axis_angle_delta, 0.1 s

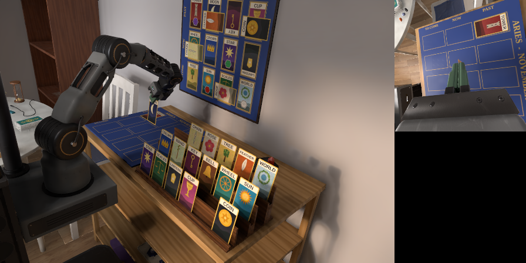R 552 239 177, -11 64 -76, 99 0 -13, 0. Base. Camera -162 -832 635, 62 65 -44, 75 -66 6

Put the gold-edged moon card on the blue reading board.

position: 4.0 4.1 -1.8; rotation: 0.01 -0.09 -1.00 0.5
base: 0.0 0.0 0.0
